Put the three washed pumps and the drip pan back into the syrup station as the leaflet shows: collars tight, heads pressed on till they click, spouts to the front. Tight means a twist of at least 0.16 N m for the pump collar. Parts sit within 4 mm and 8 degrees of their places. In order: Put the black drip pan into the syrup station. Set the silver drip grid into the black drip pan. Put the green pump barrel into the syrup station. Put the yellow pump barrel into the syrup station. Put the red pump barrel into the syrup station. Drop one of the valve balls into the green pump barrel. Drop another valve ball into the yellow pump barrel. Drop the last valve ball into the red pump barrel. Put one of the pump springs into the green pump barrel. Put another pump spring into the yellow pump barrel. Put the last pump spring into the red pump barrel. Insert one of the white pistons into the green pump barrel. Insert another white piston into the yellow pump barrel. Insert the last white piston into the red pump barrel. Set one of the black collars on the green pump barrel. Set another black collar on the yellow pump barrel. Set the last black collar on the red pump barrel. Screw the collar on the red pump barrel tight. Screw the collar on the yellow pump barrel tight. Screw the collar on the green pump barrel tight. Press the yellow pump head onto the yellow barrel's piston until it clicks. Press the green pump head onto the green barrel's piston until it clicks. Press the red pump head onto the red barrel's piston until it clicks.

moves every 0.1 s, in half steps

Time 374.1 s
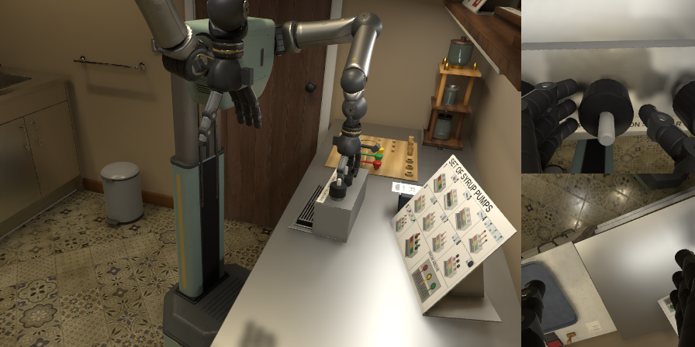C526 R483580455500600501558499581126t500425645i523574647m500574647r477574647e428501507 L573654556500600500462500407064t500541645i523461646m500460647r477461647e588547620

L498500502500396500500
L500498502500396500500
L501498504500394500500e504522501
L501498504500396500500
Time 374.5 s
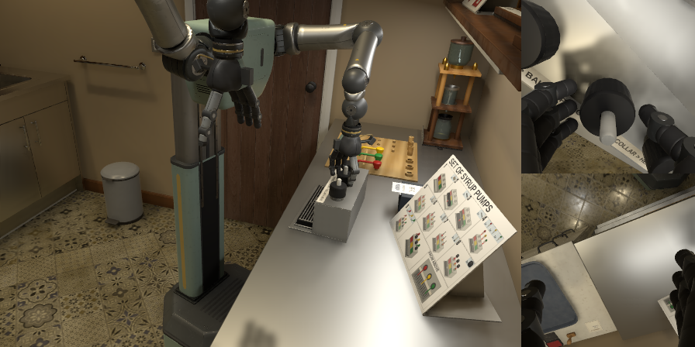C526 R483580455500600501558499581126t500425645i523574647m500574647r477574647e428501507 L573655557500600500539500408063t500541645i523461646m500460647r477461647e590553622

L498498502500396500500e500504498
L498500502502396500500
L498498502502396500500e497498494
L499498504500396500500e497496496
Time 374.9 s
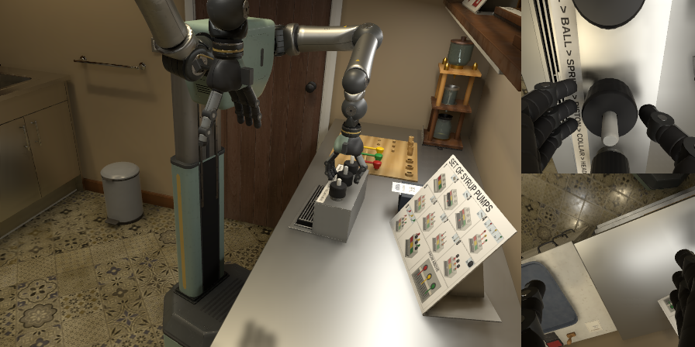C526 R483580455500600501558499581126t500425645i523574647m500574647r477574647e428501507 L573655556500600500593500463063t500541645i523461646m500460647r477461647e591554622

L498498502500394500500e500502498
L499500504500396500500e500502498
L501498504500396500500
L500498502500394500500e497498496
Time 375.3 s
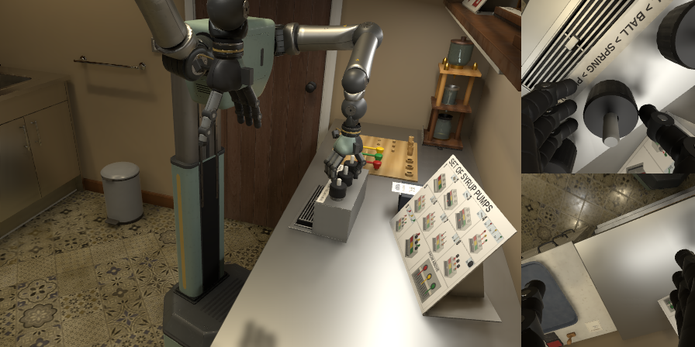C526 R483580455500600501558499581126t500425645i523574647m500574647r477574647e428501507 L573654556500600500591500540063t500541645i523461646m500460647r477461647e591555622

L500500502500396500500
L498498502500398500500e497500494
L499498504500396500500e497494496
L498496502500394500500e500502498
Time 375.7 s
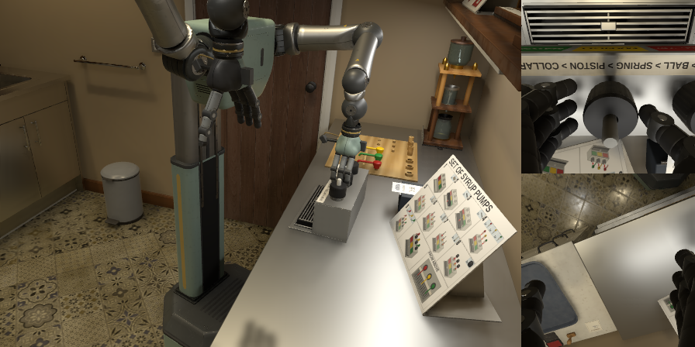C526 R483580455500600501558499581126t500425645i523574647m500574647r477574647e428501507 L573654556500600500536500593063t500541645i523461646m500460647r477461647e590554622

L499500504500396500500e500504498
L501500504500402500500e500506498
L500498502500440500500
hold
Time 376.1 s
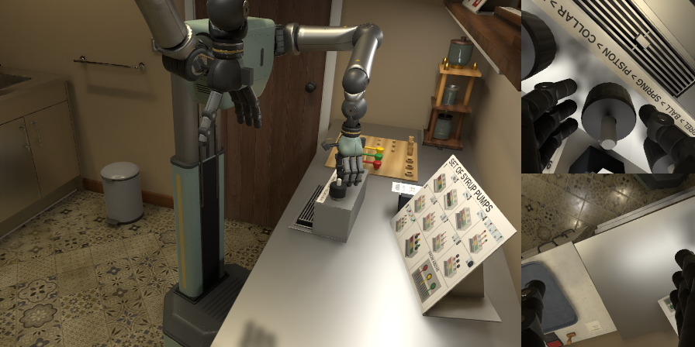C526 R483580455500600501558499581126t500425645i523574647m500574647r477574647e428501507 L573655556500600500472500596063t500541645i523461646m500460647r477461647e591555622

hold
L499498504500500500500
hold
Lt500498500i500502501m500502500r500502500
Lt500495500i500505501m500505500r500505500
L501500504498502500500t500491500i500509500m500509500r500509500
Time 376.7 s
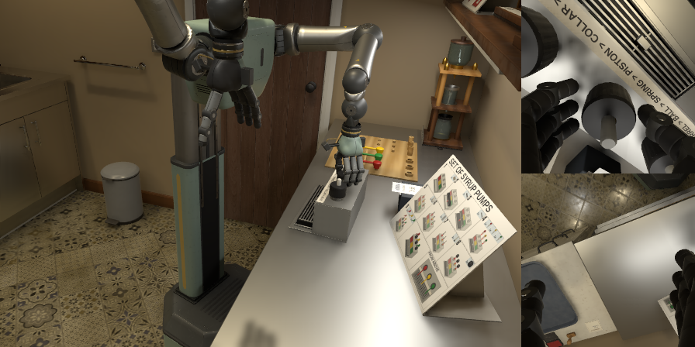C526 R483580455500600501558499581126t500425645i523574647m500574647r477574647e428501507 L573655556500600500471500596058t500539645i523463647m500463647r477464647e591555622

L501498504498506500500t500489500i500511500m500511500r500511500
L499498504500512500500t500498500i500501500m500501500r500501500
L498498502500528500500t500493499i500502499m500503499r500502499
L500498502500548500500t500488497i500504499m500506498r500504499
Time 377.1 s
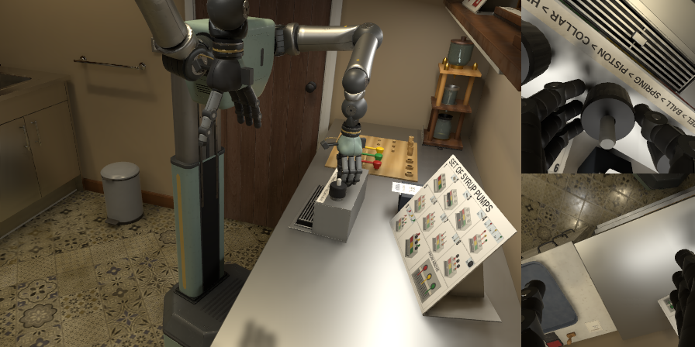C526 R483580455500600501558499581126t500425645i523574647m500574647r477574647e428501507 L573655557500600500487500599049t500534645i523469646m500468647r477469647e591555622

L500498502500574500500t500484496i500507498m500509498r500507498e493476493
L500498500498596500500
L500498498498608500500t500483496i500506499m500511498r500506499
L500498498498612500500m500512498e488472489
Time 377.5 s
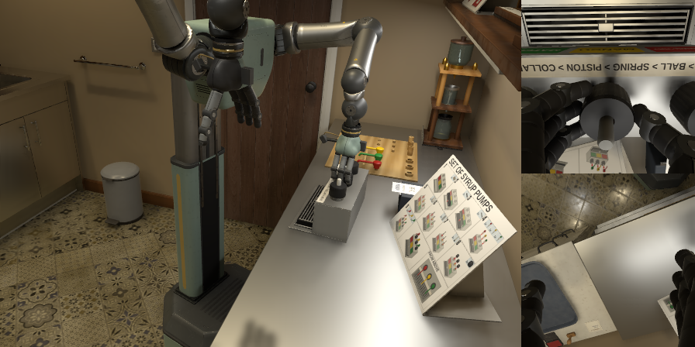C526 R484579455500600501558500581126t500425645i523574647m500574647r477574647e428501507 L573655557500600500555500584046t500532645i523477645m500468647r477474645e589550621

L498498498498610500500
L497498496498612500500i500502500
L497498496498610500500e484472484
L496498497498610500500
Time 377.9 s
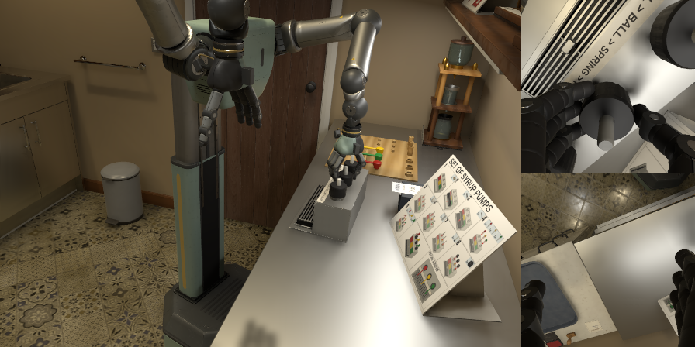C526 R484579455500600501558500581126t500425645i523574647m500574647r477574647e428501507 L574655557500600500599500517046t500532645i523478645m500468647r477475646e587543619

L494498497498610500500
L494498499498612500500
L494498499498612500500e488488489
L492498499500610500500e497502494
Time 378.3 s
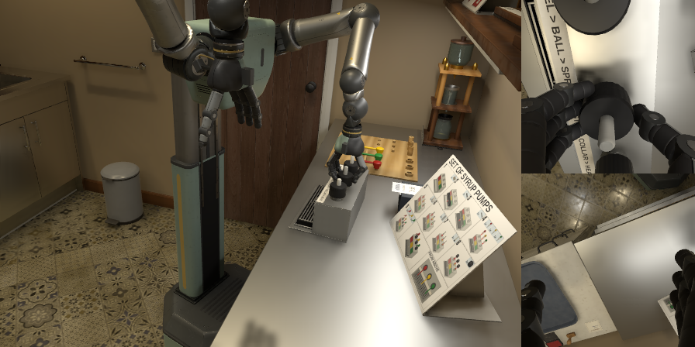C526 R484580455500600501558499581126t500425645i523574647m500574647r477574647e428501507 L574655557501600500579499438046t500532645i523478645m500468647r477475646e584539617

L492498499500610502500e497502494
L492498501498610502500e500502498
L490498501498612500500e497498496
L490498503498612500500e499504496
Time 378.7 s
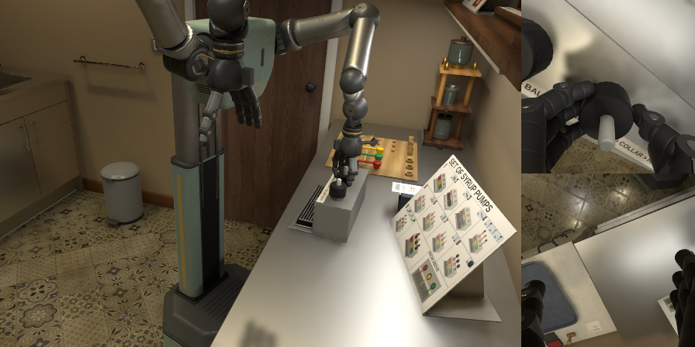C526 R484580455500600501558499581126t500425645i523574647m500574647r477574647e428501507 L574655556501600500509500400046t500531645i523478645m500467647r477474646e584538617

L492498503500612502500e500502498
L492498503500606502500e499506496
L493498505498584500500e497502496
L493498505498562500500e497498496
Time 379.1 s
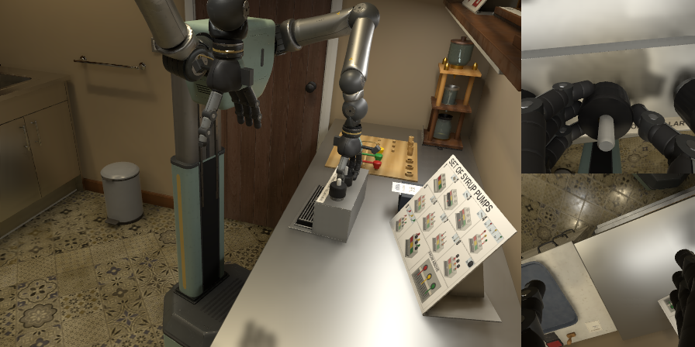C526 R483580454500600501558499581126t500425645i523574647m500574647r477574647e428501507 L574655556501600500443500418046t500531645i523477645m500467647r477474646e584538617

L495498507500550500500e502508498
L495498507500546502500
L495498507500546502500
L495498507500546500500e497498496
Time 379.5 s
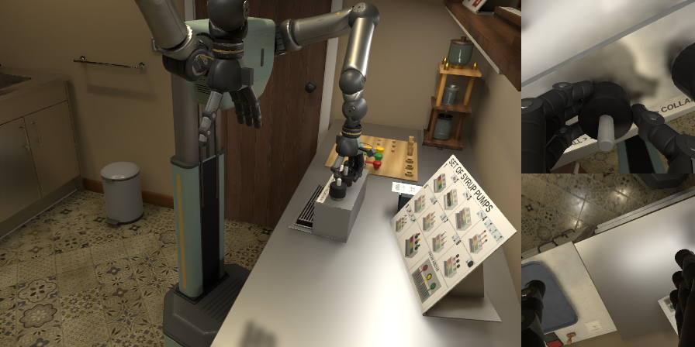C526 R483580454500600501558499581126t500425645i523574647m500574647r477574647e428501507 L573655556500600500418500442046t500531645i523477645m500467647r477474646e583538616

L497498506500548500500e504510501
L497498506500546502500
L499498506500534502500i500504499m500514497r500505499
L499500504498522500500
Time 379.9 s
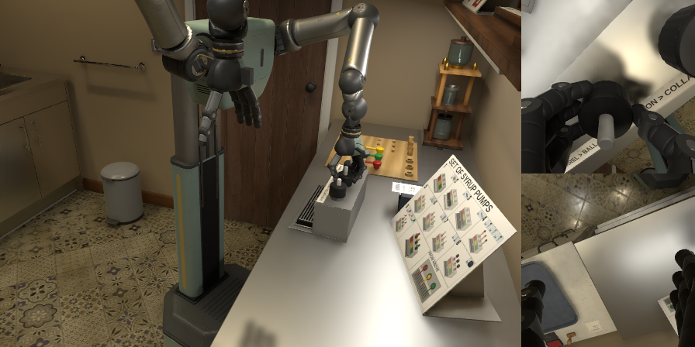C526 R483580455500600501558499581126t500425645i523574647m500574647r477574647e428501507 L573655556500600500406500467046t500530645i523476646m500467647r477475646e584539616

L498498502500494500500
hold
hold
hold
hold
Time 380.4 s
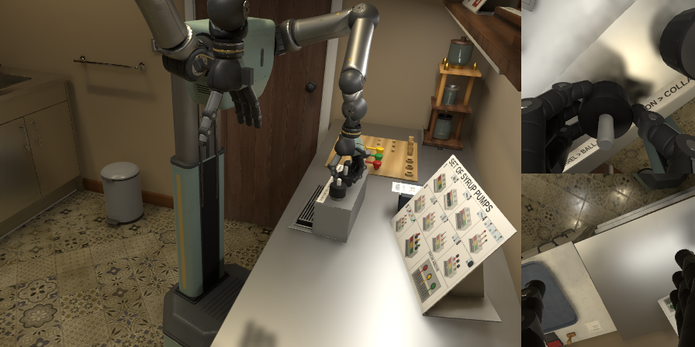C526 R483580455500600501558499581126t500425645i523574647m500574647r477574647e428501507 L573655556500600500407500463046t500530645i523477645m500466647r477474646e584539616

Lt500491498i500502499m500509499r500503499
L501496504t500499500i500501500m500502500r500501500
Lt500501500i500499500m500499500r500499500
L499494504
Lt500500499i500499500m500499500r500499500
Lt500501500i500499500m500499500r500499500
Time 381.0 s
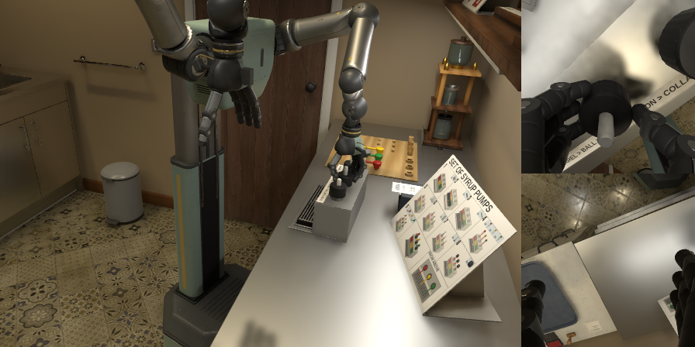C526 R483580455500600501558499581126t500425645i523574647m500574647r477574647e428501507 L573655556500600500407500463050t500532645i523475646m500464647r477473646e584538617

L501496504t500504500i500496500m500496500r500496500
Lt500508500i500487500m500493499r500490500
Lt500508500i500485500m500493499r500489500
Li500489501m500496500
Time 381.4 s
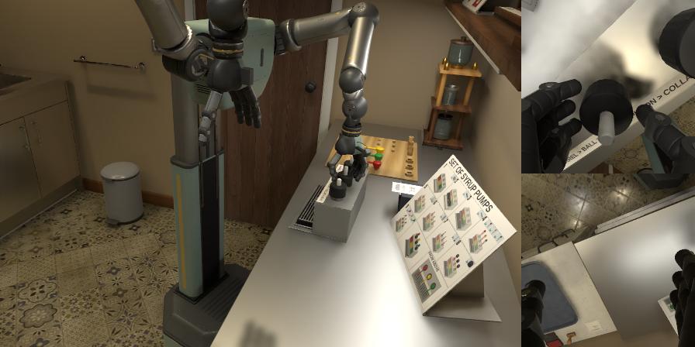C526 R483580455500600501558499581126t500425645i523574647m500574647r477574647e428501507 L573654556500600500407500463063t500539645i523463646m500458647r477464646e584538617

Li500495501m500499500
L498496502m500502500
L498478502m500503500
L498456502500498500500
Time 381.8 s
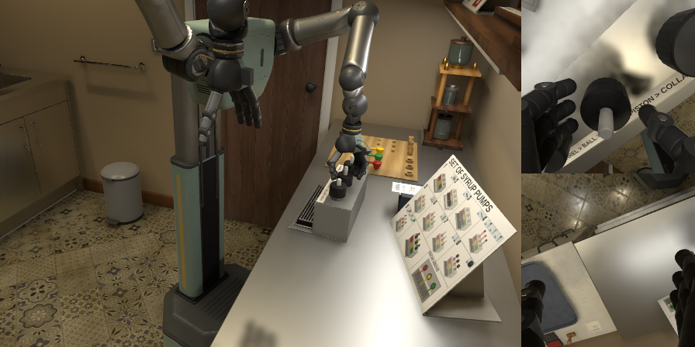C526 R484580455500600501558499581126t500425645i523574647m500574647r477574647e428501507 L573651556500600500407500463064t500541645i523460647m500459647r477461646e583537617

L499444504500492500500
L498442502500484500500
L498450498500474500500
L495460491500466500500
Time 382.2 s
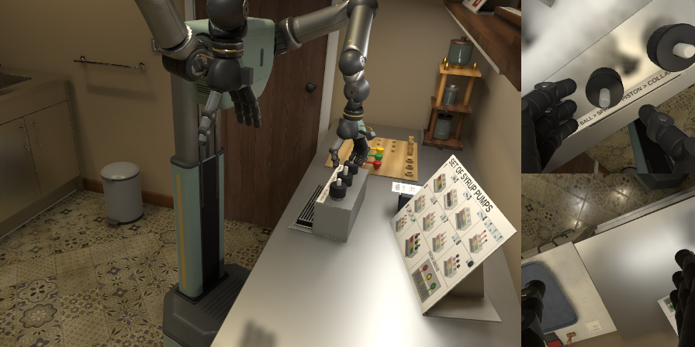C526 R483580455500600501558499581126t500425645i523574647m500574647r477574647e428501507 L573640556500600500414500449063t500541645i523460647m500460647r477461646e583531621

L494468483500462500500
L489472477500464500500
L486480474500464500500
L486486470500462500500
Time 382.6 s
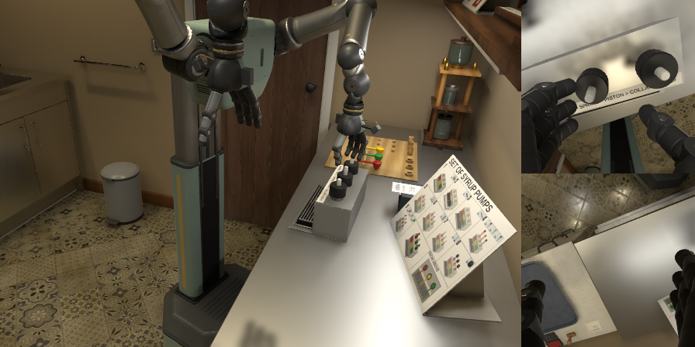C526 R483580455500600501558499581126t500425645i523574647m500574647r477574647e428501507 L570635550500600500432500427063t500541645i523460647m500460647r477461646e581531618

L484490470500462500500
L484496470500464500500
L484500468500464500500
L486502468500462498500
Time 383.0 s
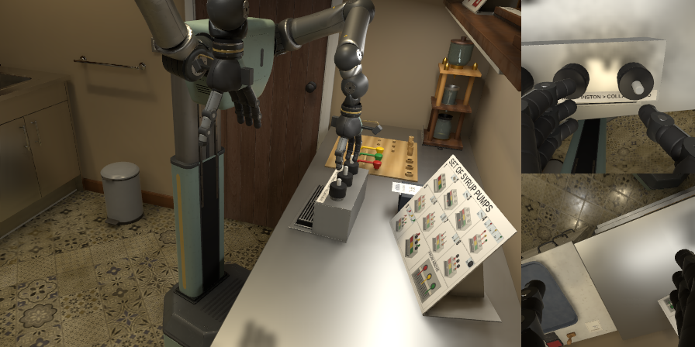C526 R483580455500600501558499581126t500425645i523574647m500574647r477574647e428501507 L567634542500600500455500411063t500541645i523460647m500460647r477461646e578533612

L486506468498462498500
L486512472498464500500
L487520478500464500500
L489526481500464500500
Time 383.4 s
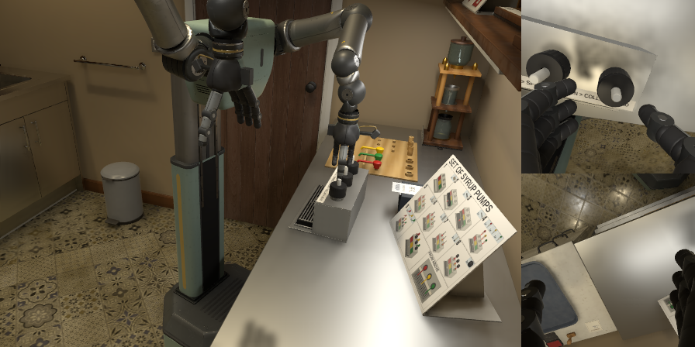C526 R483580455500600501558499581126t500425645i523574647m500574647r477574647e428501507 L564638536500600500482500402063t500541645i523460647m500460647r477461646e576539605

L492528487500466500500
L497528494500468500500
L498524500498478500500
L498520502498480498500
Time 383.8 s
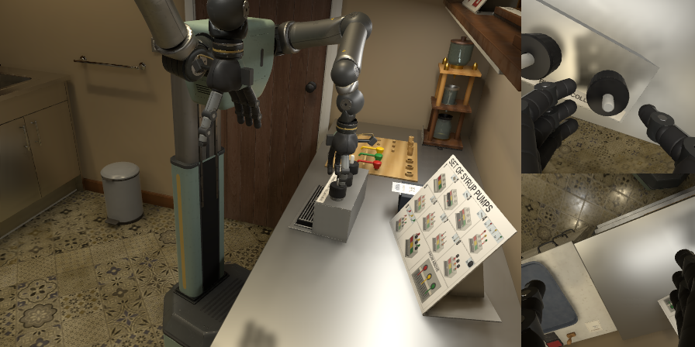C526 R483580455500600501558499581126t500425645i523574647m500574647r477574647e428501507 L564644534500600500503500400063t500541645i523460647m500460647r477461646e575545603

L499512504500448500500
L498502502500412500500e501522494
L499498504500394500500e499508496
L501498504500390500500e497502496
